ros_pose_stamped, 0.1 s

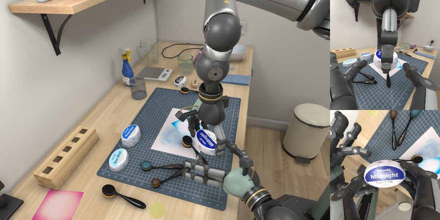R 470 -260 920, 0 0 -100, 0 -100 0, 92, tips 0 -56 145, 23 43 147, 0 53 146, -23 42 146. L 472 -218 904, 0 -100 0, -100 0 -1, 84, tips 0 51 145, 23 -103 129, 0 -50 147, -23 -102 129. Camera 758 122 1393, -31 -73 -61, -90 43 -7
right_pose: {position: {x: 0.4699, y: -0.2600, z: 0.9199}, orientation: {x: -1.000, y: 0.001, z: 0.000, w: 0.002}}
right_gripper: {position: 0.0922}
right_thumb: {thumb_x: 0.0000, thumb_y: -0.0564, thumb_z: 0.1446}
right_index: {index_x: 0.0230, index_y: 0.0426, index_z: 0.1465}
right_middle: {middle_x: 0.0000, middle_y: 0.0535, middle_z: 0.1463}
right_ring: {ring_x: -0.0230, ring_y: 0.0415, ring_z: 0.1464}
left_pose: {position: {x: 0.4716, y: -0.2181, z: 0.9040}, orientation: {x: 0.497, y: -0.501, z: 0.504, w: 0.497}}
left_gripper: {position: 0.0836}
left_thumb: {thumb_x: 0.0000, thumb_y: 0.0514, thumb_z: 0.1452}
left_index: {index_x: 0.0230, index_y: -0.1030, index_z: 0.1286}
left_middle: {middle_x: 0.0000, middle_y: -0.0498, middle_z: 0.1467}
left_ring: {ring_x: -0.0230, ring_y: -0.1025, ring_z: 0.1292}

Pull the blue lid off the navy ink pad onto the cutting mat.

right_pose: {position: {x: 0.4699, y: -0.2598, z: 0.9201}, orientation: {x: -1.000, y: 0.001, z: 0.000, w: 0.002}}
right_gripper: {position: 0.0775}
right_thumb: {thumb_x: 0.0000, thumb_y: -0.0168, thumb_z: 0.1393}
right_index: {index_x: 0.0230, index_y: 0.0217, index_z: 0.1436}
right_middle: {middle_x: 0.0000, middle_y: 0.0239, middle_z: 0.1443}
right_ring: {ring_x: -0.0230, ring_y: 0.0224, ring_z: 0.1436}
left_pose: {position: {x: 0.4720, y: -0.2384, z: 0.9039}, orientation: {x: 0.498, y: -0.501, z: 0.504, w: 0.496}}
left_gripper: {position: 0.0843}
left_thumb: {thumb_x: 0.0000, thumb_y: 0.0515, thumb_z: 0.1451}
left_index: {index_x: 0.0230, index_y: -0.1024, index_z: 0.1290}
left_middle: {middle_x: 0.0000, middle_y: -0.0502, middle_z: 0.1467}
left_ring: {ring_x: -0.0230, ring_y: -0.1024, ring_z: 0.1293}
